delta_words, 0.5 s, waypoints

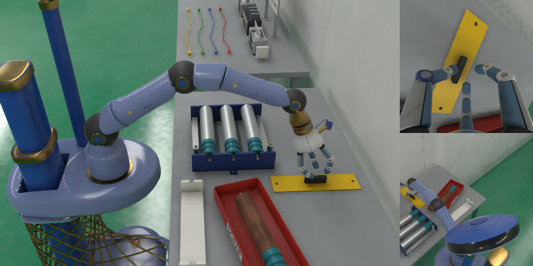R 357 847 918, 38 91 -19, -5 -18 -98, 38, tips 0 -27 147, 23 13 147, -23 14 147. Base. Camera 913, -1 60 80, 100 2 0

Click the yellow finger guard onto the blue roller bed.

R left 1 down 36 away 1 tipaway 0 close 1t500500501i500500500m500500500 B500500500
